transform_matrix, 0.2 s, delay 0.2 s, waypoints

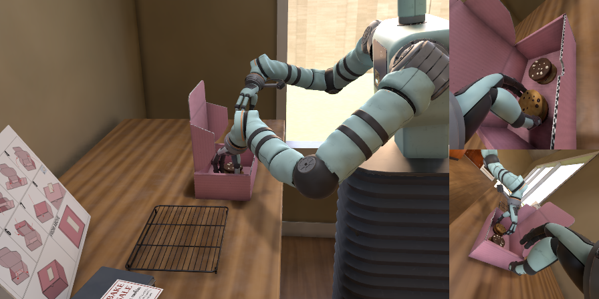R 466 -179 945, 14 34 -93, 35 86 37, 40, tips 13 13 105, 18 65 106, 3 66 105. L 495 39 839, 0 0 -100, -74 67 0, 53, tips 12 -7 104, 18 -72 106, 3 -72 105. Base. Camera 327 1194 1378, 14 -92 -37, -99 -14 -3
right matrix: -0.924 0.353 0.144 0.466 0.381 0.860 0.339 -0.179 -0.005 0.368 -0.930 0.945; gripper: 0.040; thumb: 0.013 0.013 0.105; index: 0.018 0.065 0.106; middle: 0.003 0.066 0.105
left matrix: -0.674 -0.738 0.002 0.495 -0.738 0.674 -0.003 0.039 0.001 -0.003 -1.000 0.839; gripper: 0.053; thumb: 0.012 -0.007 0.104; index: 0.018 -0.072 0.106; middle: 0.003 -0.072 0.105
base: 0.000 0.000 0.000

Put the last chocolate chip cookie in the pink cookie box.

right matrix: -0.924 0.353 0.145 0.466 0.381 0.860 0.339 -0.179 -0.005 0.369 -0.929 0.945; gripper: 0.061; thumb: 0.013 0.001 0.105; index: 0.018 0.077 0.106; middle: 0.003 0.077 0.105
left matrix: -0.674 -0.738 0.002 0.495 -0.738 0.674 -0.003 0.040 0.001 -0.004 -1.000 0.839; gripper: 0.051; thumb: 0.013 -0.006 0.104
base: 0.000 0.001 0.000
